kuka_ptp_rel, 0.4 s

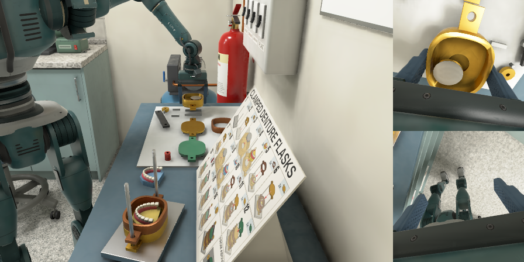R joints 119 47 -94 114 -65 98 -112, 378 -174 1226, 0 0 -100, 0 -100 0, 110. L joints 63 119 -113 98 -78 42 -70, 101 623 906, 2 -2 -100, -64 -77 0, 88. Torso joints 502. Base. Camera 1038 -150 1347, -69 58 -43, 65 76 0

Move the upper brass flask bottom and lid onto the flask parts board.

R: PTP_REL {A1 -0.02, A2 -0.06, A3 -0.02, A4 0.07, A5 -0.03, A6 -0.06, A7 0.11}
L: PTP_REL {A1 1.16, A2 0.03, A3 -1.45, A4 -2.15, A5 1.58, A6 0.07, A7 -2.95}
L: GRIP(77.8)
